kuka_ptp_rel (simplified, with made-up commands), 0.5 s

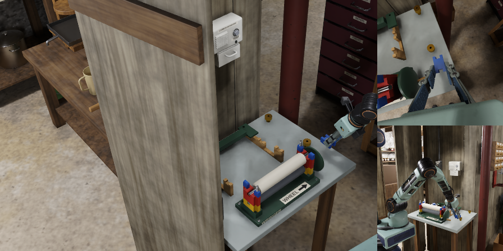R joints 82 43 72 126 -76 28 38, 508 -150 856, 47 2 -88, 5 -100 0, 29. Torso joints 269. Base. Camera -433 871 2114, 69 -32 -65, -48 -87 -8

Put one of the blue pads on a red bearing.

PTP_REL {A1 8.84, A2 -6.56, A3 21.41, A4 3.48, A5 14.83, A6 7.75, A7 -3.56}
GRIP(0.0)
SET_torso({t1 1.9})
